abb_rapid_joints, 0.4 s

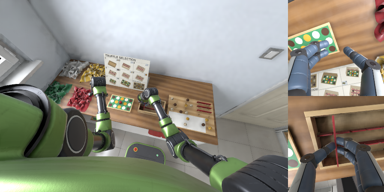R joints -35 15 78 26 -70 119, 493 102 861, 9 -11 -99, 0 -99 11, 0, tips 0 -8 145, 12 7 147, -12 7 146. L joints 25 1 108 -26 -78 -140, 452 450 942, 0 0 -100, 39 92 0, 32, tips 0 25 145, 12 -24 146, -12 -24 147. Torso joints 720. Base. Camera 98 17 1709, 48 11 -87, 23 -97 0
T_ROB_R: MoveAbsJ [-35.4,15.2,77.9,25.6,-70.3,119.4], vmax, fine, tool0;
T_ROB_R: g_MoveTo 0.0;
T_ROB_R: Set_thumb [0.0,-8.2,144.8];
T_ROB_R: Set_index [11.5,7.2,146.7];
T_ROB_R: Set_middle [-11.5,6.9,146.5];
T_ROB_L: MoveAbsJ [25.4,1.0,108.5,-25.7,-78.5,-140.5], vmax, fine, tool0;
T_ROB_L: g_MoveTo 31.5;
T_ROB_L: Set_thumb [0.0,24.9,145.3];
T_ROB_L: Set_index [11.5,-23.6,146.2];
T_ROB_L: Set_middle [-11.5,-23.7,146.6];
Set_torso [720.5];
Set_base [0.0,0.0,0.0];

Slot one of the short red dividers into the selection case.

T_ROB_R: MoveAbsJ [-33.8,18.4,69.7,29.3,-70.0,117.4], vmax, fine, tool0;
T_ROB_R: Set_thumb [0.0,0.8,140.2];
T_ROB_R: Set_index [11.5,-0.5,142.6];
T_ROB_R: Set_middle [-11.5,-1.5,142.6];
T_ROB_L: MoveAbsJ [25.4,0.9,108.6,-25.7,-78.5,-140.5], vmax, fine, tool0;
T_ROB_L: g_MoveTo 31.9;
T_ROB_L: Set_thumb [0.0,25.2,145.3];
T_ROB_L: Set_index [11.5,-23.0,146.2];
T_ROB_L: Set_middle [-11.5,-24.1,146.7];
Set_base [0.0,0.1,0.0];
